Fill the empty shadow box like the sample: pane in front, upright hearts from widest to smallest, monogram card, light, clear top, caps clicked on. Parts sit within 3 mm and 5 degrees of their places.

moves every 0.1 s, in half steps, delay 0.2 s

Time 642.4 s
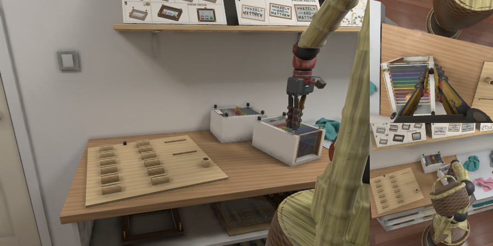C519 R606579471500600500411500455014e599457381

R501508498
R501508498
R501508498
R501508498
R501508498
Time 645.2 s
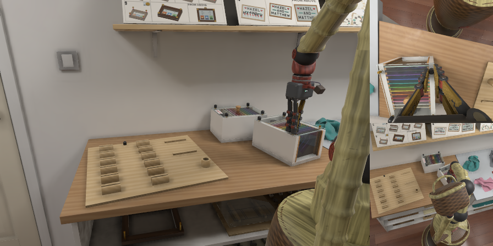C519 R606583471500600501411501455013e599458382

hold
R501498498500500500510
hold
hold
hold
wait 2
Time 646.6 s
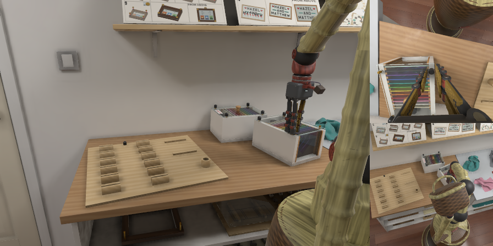C519 R606583471501600501411501455024e599458382

R420478529
R401494538
R399498540
R399500538
R400502536
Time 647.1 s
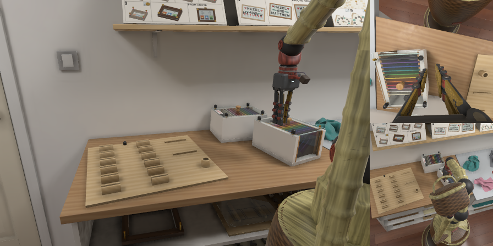C519 R592575476501600500410500456024e597457385

R399506538
R401510538
R401516538
R401520538
R404522537
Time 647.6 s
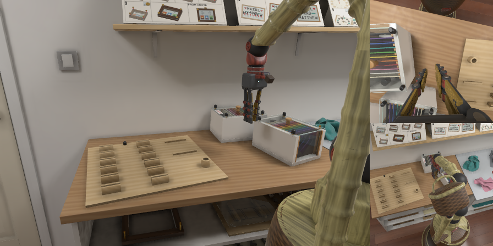C519 R565577487501600499410501456024e590460398

R404526537
R406528537
R406530537
R406530537
R404530537
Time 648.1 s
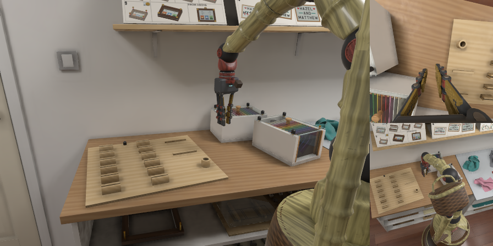C519 R540584497501600499410500456024e578467412

R404530537
R406530537
R407530538
R407530538
R410530536
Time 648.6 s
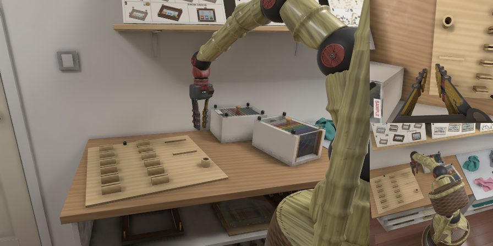C519 R515592507501600499410500456024e563478426

R417528532
R440522524
R465518516
R486508507
hold
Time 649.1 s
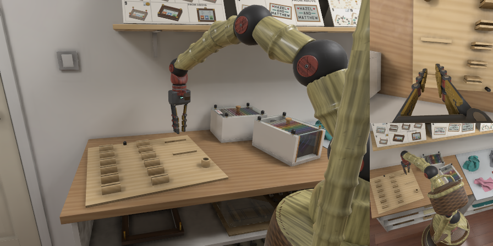C519 R493600516501600499410500456024e550492436

hold
hold
hold
hold
R504496501
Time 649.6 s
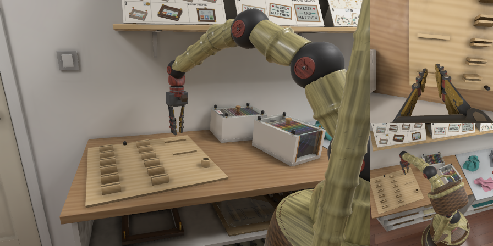C519 R490602517500600500410500456024e548494437

R506496502
hold
hold
hold
B501504500
B504514500
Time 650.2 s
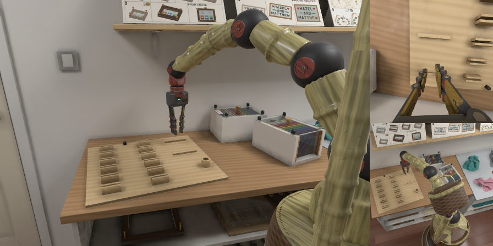C519 R491602517500600500410500456024e549494437

B508528500
B512542500
B514552500
B516557500
B516557500
